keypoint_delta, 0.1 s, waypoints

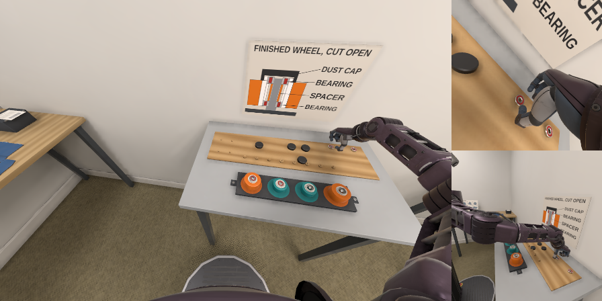R 466 476 450, 0 100 0, 1 0 100, 20, tips 14 17 91, 14 62 92, 5 36 62, -8 33 55, -18 34 49. Base. Camera 1359, 0 75 66, 100 0 0

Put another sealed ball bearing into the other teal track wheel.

R500515502498500503498500494t500500500i500501500m500500500r500500500l500500499 B500500500
